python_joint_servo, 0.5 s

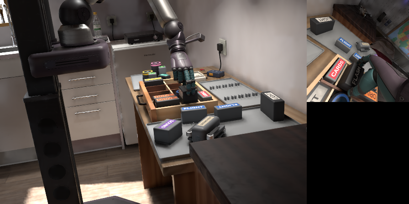R joints -30 52 -28 115 152 -30 -49, 426 -75 860, -1 0 -100, -9 -100 0, 85, tips 15 -3 125, 24 97 126, 6 97 125, -10 40 61, -21 39 55. Torso joints 749. Base. Camera 68 -1181 1195, 19 93 -31, 97 -23 -10
arm.servo_j([-0.528, 0.908, -0.488, 2.011, 2.649, -0.524, -0.851])
arm.gripper.move(0.085)
arm.move_thumb(0.015, -0.003, 0.125)
arm.move_index(0.024, 0.097, 0.126)
arm.move_middle(0.006, 0.097, 0.125)
arm.move_ring(-0.010, 0.040, 0.061)
arm.move_little(-0.021, 0.039, 0.055)
torso.move(0.749)
base.move(0.000, 0.000, 0.000)

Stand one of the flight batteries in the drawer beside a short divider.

arm.servo_j([-0.366, 0.780, -0.453, 2.050, 2.509, -0.568, -0.853])
arm.gripper.move(0.069)
arm.move_thumb(0.015, 0.007, 0.125)
arm.move_index(0.024, 0.086, 0.126)
arm.move_middle(0.006, 0.085, 0.125)
arm.move_ring(-0.010, 0.040, 0.066)
arm.move_little(-0.021, 0.039, 0.059)
